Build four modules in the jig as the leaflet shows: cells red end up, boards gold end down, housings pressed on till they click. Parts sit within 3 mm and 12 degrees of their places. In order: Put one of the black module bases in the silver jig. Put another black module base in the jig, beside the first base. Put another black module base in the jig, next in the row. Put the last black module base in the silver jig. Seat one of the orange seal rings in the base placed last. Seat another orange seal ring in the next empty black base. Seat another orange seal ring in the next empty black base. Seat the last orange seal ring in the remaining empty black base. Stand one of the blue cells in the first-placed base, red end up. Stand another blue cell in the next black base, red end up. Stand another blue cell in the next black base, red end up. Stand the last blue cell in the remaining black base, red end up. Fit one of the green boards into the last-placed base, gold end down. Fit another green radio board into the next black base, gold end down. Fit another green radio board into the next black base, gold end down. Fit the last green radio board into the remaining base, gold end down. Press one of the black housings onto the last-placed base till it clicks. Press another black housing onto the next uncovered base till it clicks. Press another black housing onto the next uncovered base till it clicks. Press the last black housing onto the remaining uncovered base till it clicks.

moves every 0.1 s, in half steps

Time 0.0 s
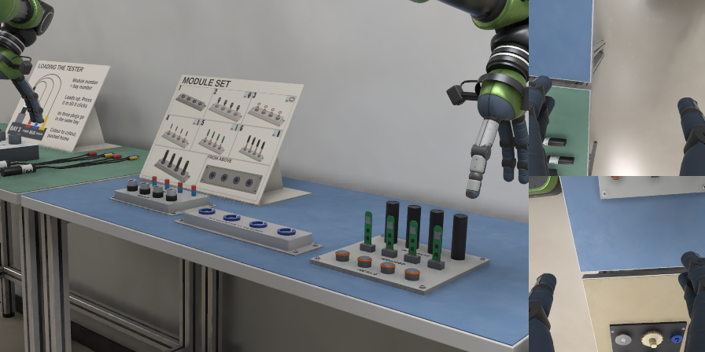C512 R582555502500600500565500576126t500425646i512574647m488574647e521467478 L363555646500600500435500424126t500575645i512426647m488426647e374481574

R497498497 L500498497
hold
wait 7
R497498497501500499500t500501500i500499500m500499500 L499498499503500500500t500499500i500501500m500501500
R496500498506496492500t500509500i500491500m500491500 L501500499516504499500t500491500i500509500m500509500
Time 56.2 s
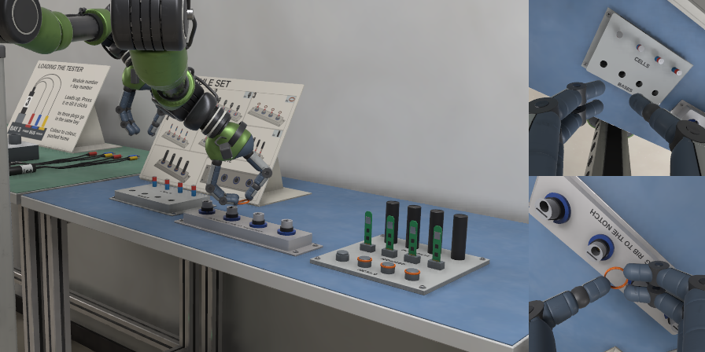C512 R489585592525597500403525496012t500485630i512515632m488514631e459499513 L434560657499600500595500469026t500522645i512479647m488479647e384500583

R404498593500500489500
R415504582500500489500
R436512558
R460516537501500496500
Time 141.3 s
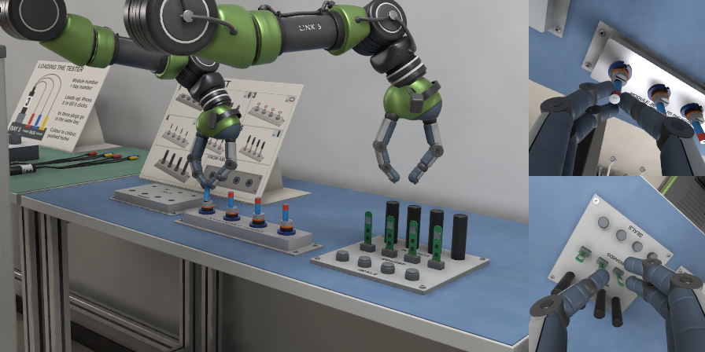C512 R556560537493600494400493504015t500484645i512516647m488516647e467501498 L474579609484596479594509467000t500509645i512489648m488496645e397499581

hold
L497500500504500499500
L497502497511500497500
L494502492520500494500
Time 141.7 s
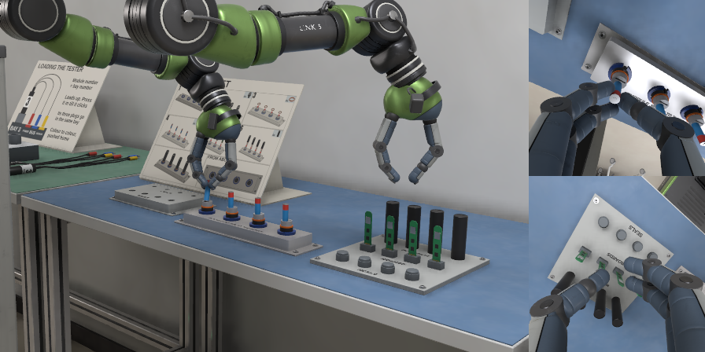C512 R556560537493600494400493504015t500484645i512516647m488516647e467501498 L474579609484597481594509468000t500509645i512489648m488496645e396499581

L493504487527500490500
L493504484530500490500
L493506484530500490500
L494506486527500490500
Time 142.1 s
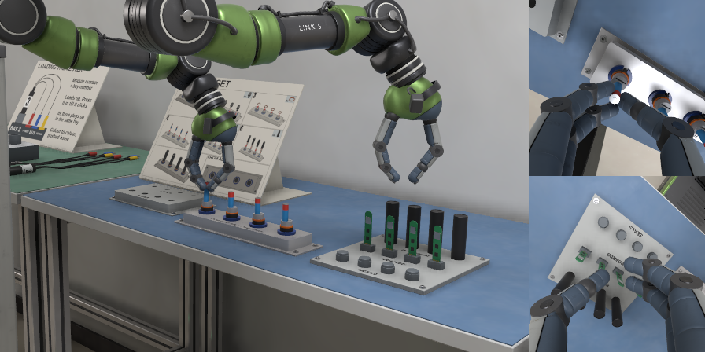C512 R556560537493600494400493504015t500484645i512516647m488516647e467501498 L473580608489599497595509469000t500509645i512489648m488496645e389500575

L496510490521500493500
L496510493514500494500
hold
hold
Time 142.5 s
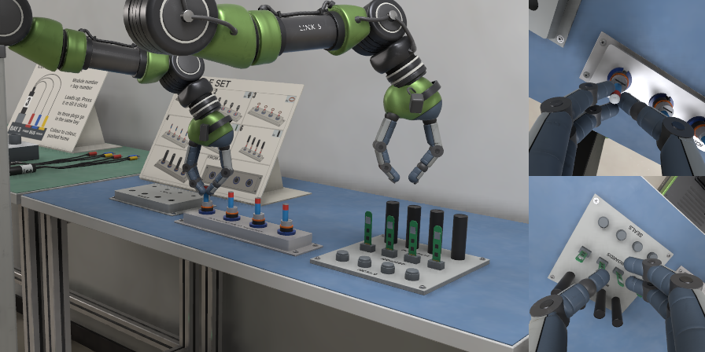C512 R556560537493600494400493504015t500484645i512516647m488516647e467501498 L473582607493600506595509470000t500509645i512489648m488496645e385501572

hold
hold
hold
R493504507 Lt500497499i500507497
R490510518 L499498499t500499500i500502499
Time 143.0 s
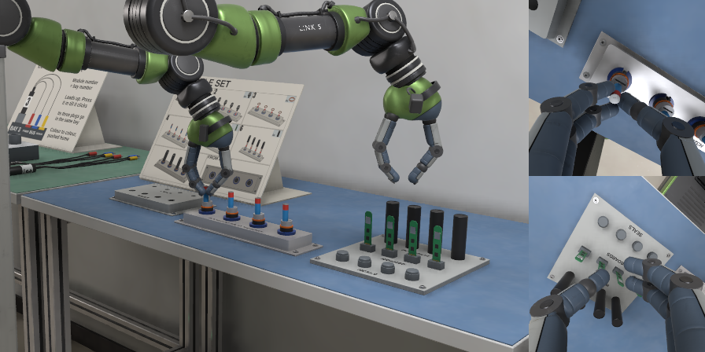C512 R556560538493600494400493504015t500484645i512516647m488516647e467501498 L473582607493600507595509470000t500509646i512489648m488496645e385501572

R480520540 L499492499t500501500i500499500m500499500
R473530561501500499500 L499486499t500502500i500498500m500497500
R466542582503500497500 L499474499t500504499i500497499m500496500
R462550595 L496464501t500500499i500501500m500499500
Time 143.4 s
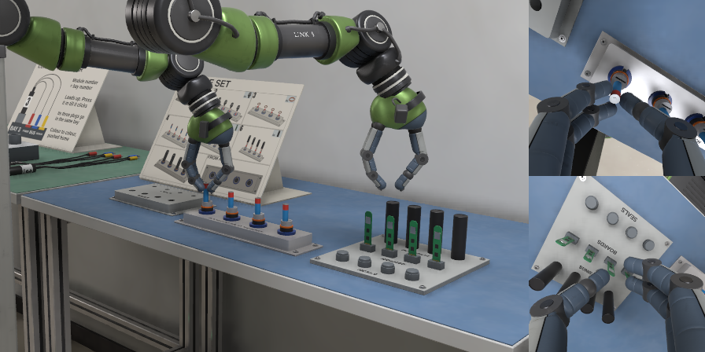C512 R552566548494600495400494504015t500484645i512516647m488516647e468501500 L473580606493600507595509470005t500512645i512487648m488493645e385501572

R462552595504500499500 L486456517t500505500i500495500m500495501
R463548582504500499500 L470452535t500512500i500489499m500485501
R473540558 L448454564499500499500t500521501i500481499m500477502
R483532534 L431456586497500497500t500523500i500478499m500475501
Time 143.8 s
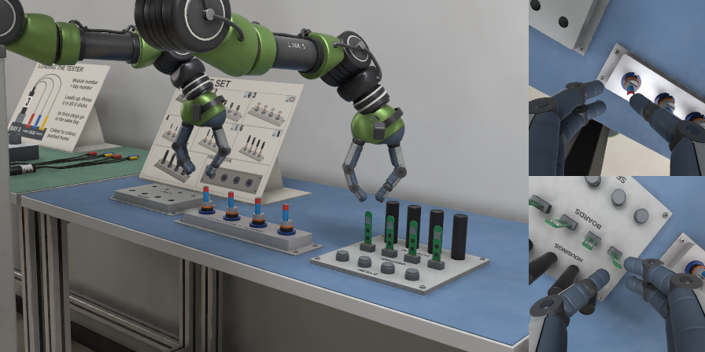C512 R547574561495600496400495504015t500484645i512516647m488516647e471500505 L468572613493600506595508470033t500526646i512475647m488478646e382501571

R490520516 L417460600497500497500t500517500m500481501
L414460606497500497500m500488500
R499500501501500499500 L411462609497500497500
L412462610496500496500i500499500
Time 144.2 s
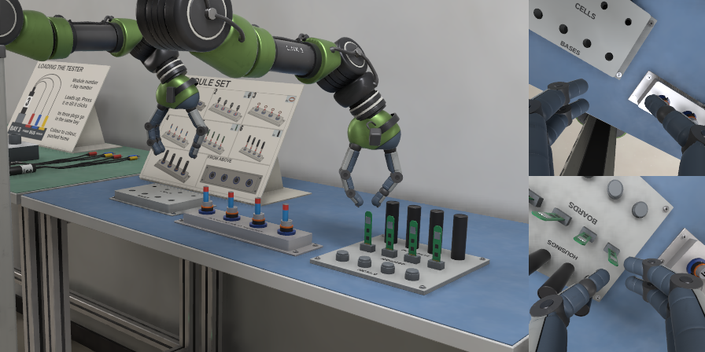C512 R546576562495600497400495504015t500484645i512516647m488516647e471500506 L454566631496600504595505470059t500539646i512462647m488463647e380501571

L412462610496500496500
L415462610497500494500
L418466602
L426474590499500499500
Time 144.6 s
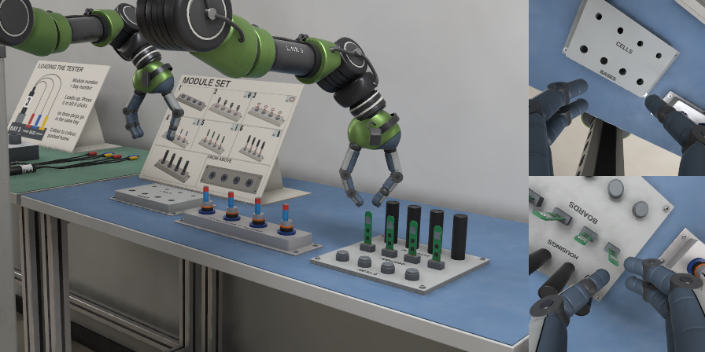C512 R546576562495600497400495504015t500484645i512516647m488516647e471500506 L440560649500600502595501470060t500539646i512462647m488462647e382501576

L445488566499500499500
L463500545
L482506521
hold
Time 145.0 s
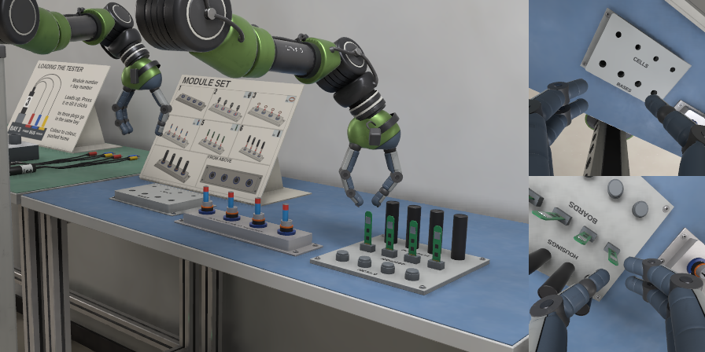C512 R546575562495600497400495504015t500484645i512516647m488516647e471500505 L434560656500600501595500470060t500539646i512462647m488462647e384500581

hold
L499498499
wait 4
R500500497
hold
hold
hold
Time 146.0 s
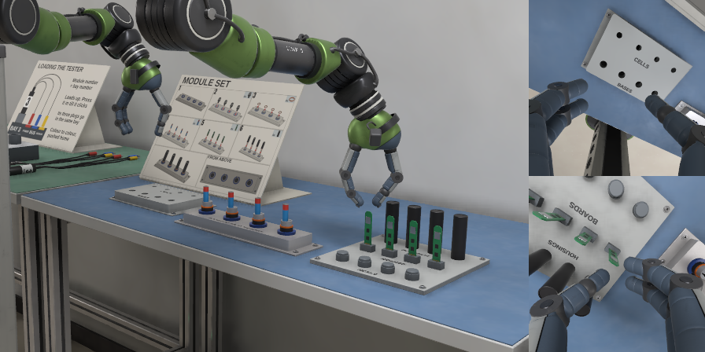C512 R546576562495600497400495504015t500484645i512516647m488516647e471500505 L434560656500600501595500470060t500539646i512462647m488462647e384500581

R501510499
R501520499
R501530499
R500530497
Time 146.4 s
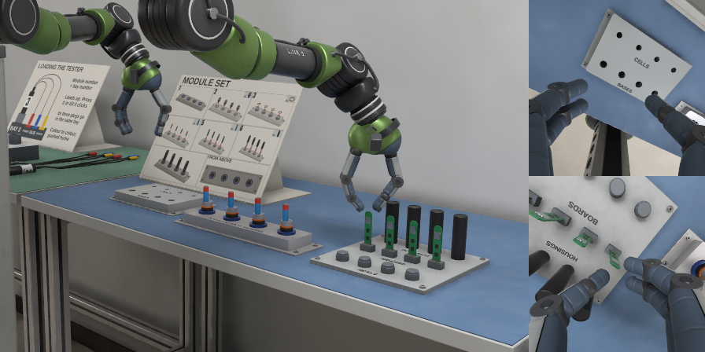C512 R547578562495600497400495504015t500484645i512516647m488516647e472499506 L434560656500600501595500470060t500539646i512462647m488462647e384500581

R500524497
R499516499
R499508499
hold
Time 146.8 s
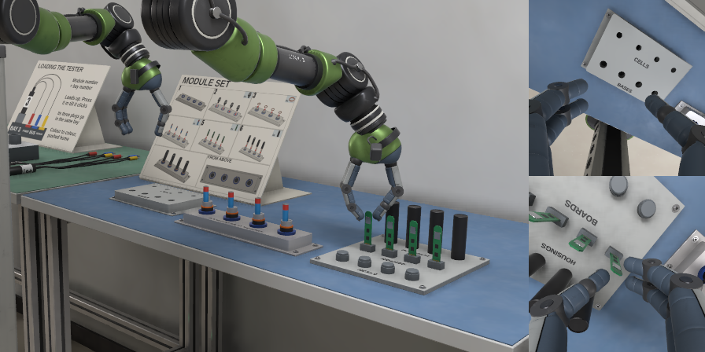C512 R547582562495600497400495504015t500484645i512516647m488516647e473499507 L434560656500600501595500470060t500539646i512462647m488462647e384500581

hold
Rt500504500i500496500m500495500
Rt500505500i500495500m500494500
Rt500505500i500495500
Rt500505500i500495500m500494500
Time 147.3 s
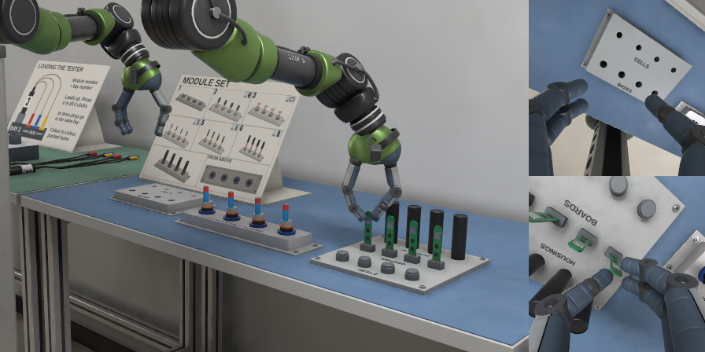C512 R547582562495600497400495504007t500488645i512512647m488511647e473499507 L434560656500600501595500470060t500539646i512462647m488462647e384500581

Rt500505500i500495500m500494500
Rt500505500i500495500m500494500
Rt500502500i500497500m500498500
Rt500504498i500496498m500496498
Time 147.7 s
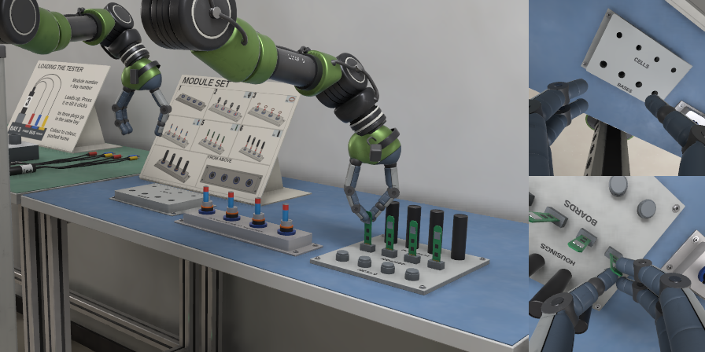C512 R547582562495600497400495504000t500492646i512508647m488505647e473499507 L434560656500600501595500470060t500539646i512462647m488462647e384500581

Rt500508496i500493497m500494497
Rt500511494i500491495m500491495
Rt500510495
Ri500491496m500493497
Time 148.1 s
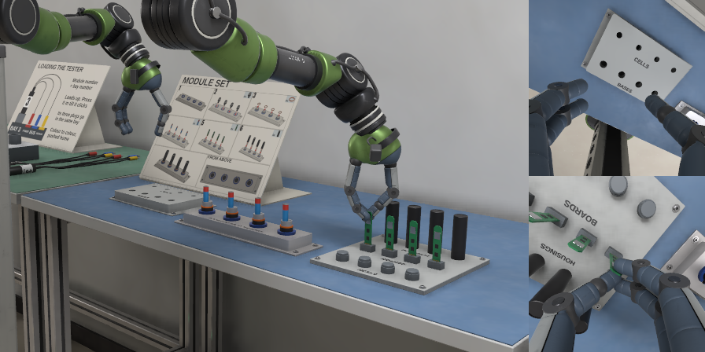C512 R547582562495600497400495504000t500496643i512505646m488503645e473499507 L434560656500600501595500470060t500539646i512462647m488462647e384500581

Ri500493497
R499494499
R499488499
R499476499
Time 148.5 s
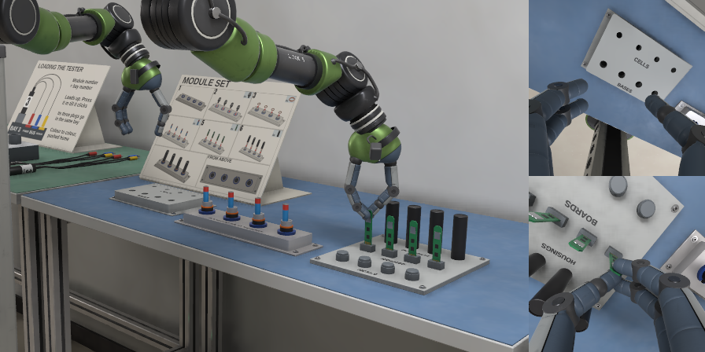C512 R547581562495600497400495504000t500496643i512505646m488502645e473499507 L434560656500600501595500470060t500539646i512462647m488462647e384500581

R499464499
R492456506499500501500
R476456518497500503500
R452462540496500504500
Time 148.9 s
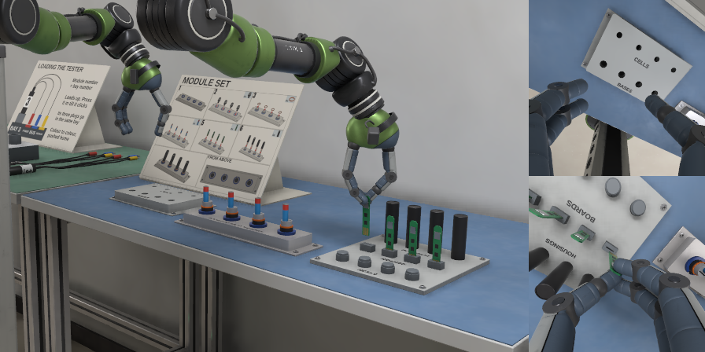C512 R545574564494600496400494504000t500496643i512505646m488502645e472500506 L434560656500600501595500470060t500539646i512462647m488462647e384500581

R426474559496500507500
R408482575493500510500
R397490583493500513500
R394492586490500516500
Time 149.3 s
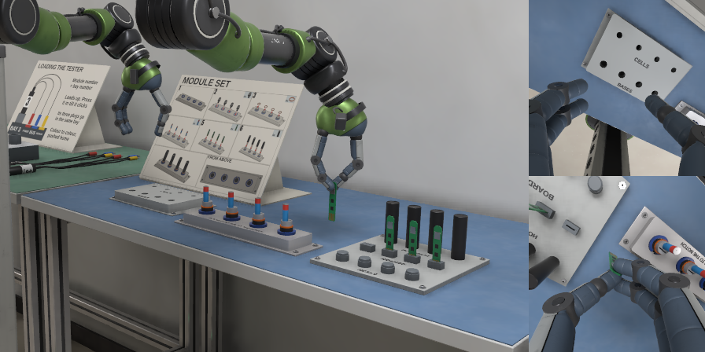C512 R530572576489599492401490504000t500496643i512505646m488502645e471499510 L434560656500600501595500470060t500539646i512462647m488462647e384500581

R392494588490500518500
R392492588490500518500
R392492588492500520500
R392492588490502521500
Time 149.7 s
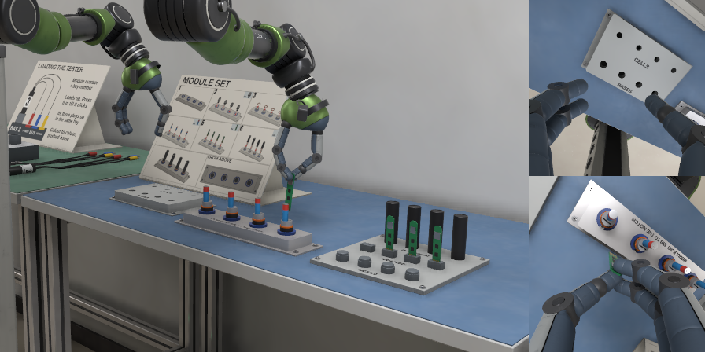C512 R512571591479597487402480505000t500496643i512505646m488502645e472497520 L434560657500600501595500470060t500539646i512462647m488462647e384500581

R392492588490502521500
R392492588489502520500
R392492588490500518500
R398494582492500517500
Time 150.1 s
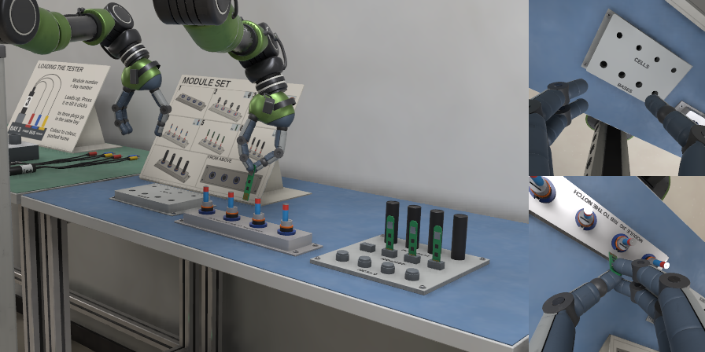C512 R494570606469593480405470508000t500496643i512505646m488502645e472491535 L434560657500600501595500470060t500539646i512462647m488462647e384500581

R405496575494500514500
R425500558494500511500
R449506540
R473508521497502506500
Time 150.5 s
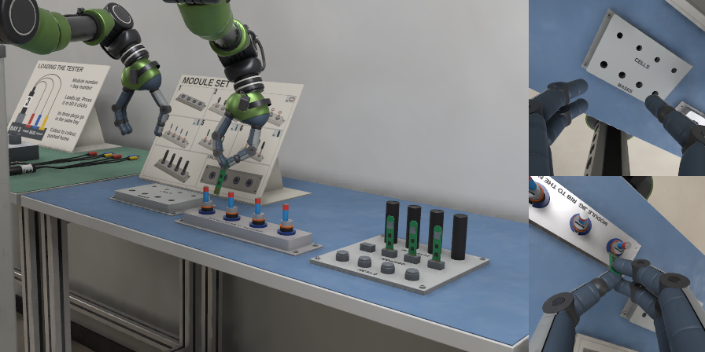C512 R482570615464590477407465509000t500496643i512505646m488502645e470482550 L434560657500600501595500470060t500539646i512462647m488462647e384500581

R487508507
hold
hold
hold
hold
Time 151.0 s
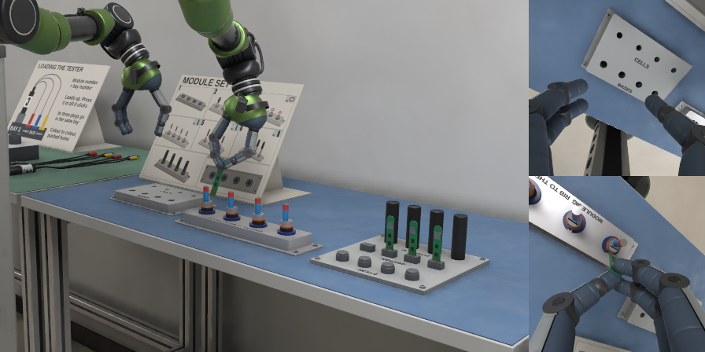C512 R481571616462590477407464510000t500496643i512505646m488502645e471480553 L434560657500600501595500470060t500539646i512462647m488462647e384500581

hold
hold
R501498496
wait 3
R499498496
R496500493499500501500
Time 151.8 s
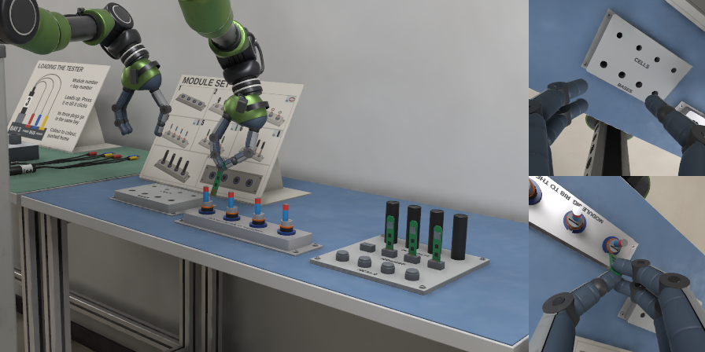C512 R481571616462590477407464510000t500496643i512505646m488502645e471480553 L434560657500600501595500470060t500539646i512462647m488462647e384500581

R493504490497500503500
R492504489494500503500
R493506490
R494506492
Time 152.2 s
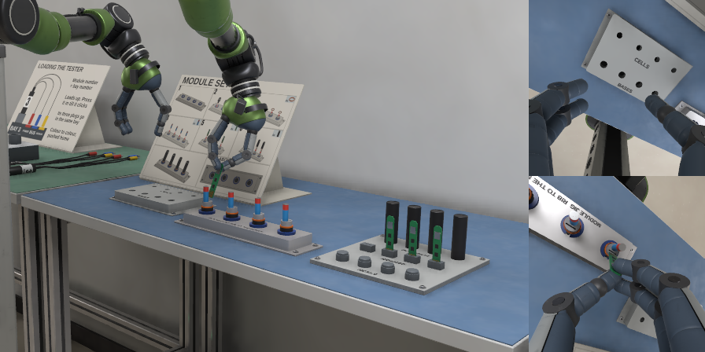C512 R480572615461589475408463511000t500496643i512505646m488502645e471479554 L434560657500600501595500470060t500539646i512462647m488462647e384500581

R496506493
R497506494
hold
R501502496
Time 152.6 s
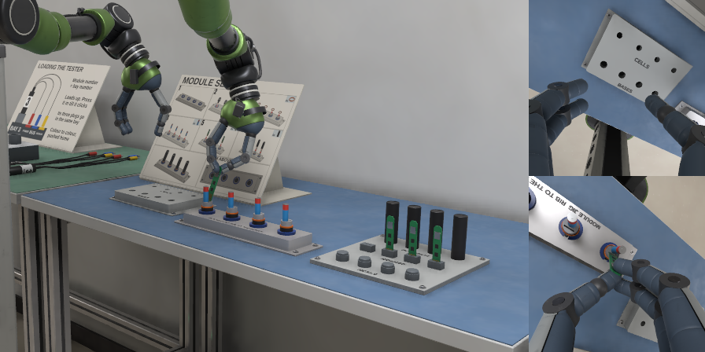C512 R479574614461589475408463511000t500496643i512505646m488502645e470478554 L434560657500600501595500470060t500539646i512462647m488462647e384500581

R501500496501500499500
R500500494504500496500
R494498492507500490500
R489496489510500484500
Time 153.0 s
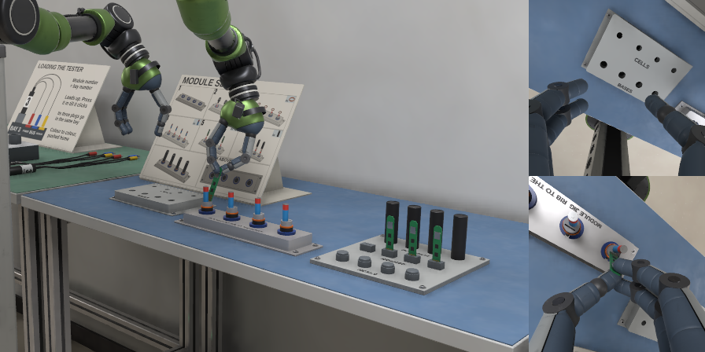C512 R479574614463590476407464510000t500496643i512505646m488502645e470480552 L434560657500600501595500470060t500539646i512462647m488462647e384500581

R486496489513498479500
R484498487513498479500
R484498487513498479500
R484500487513498479500
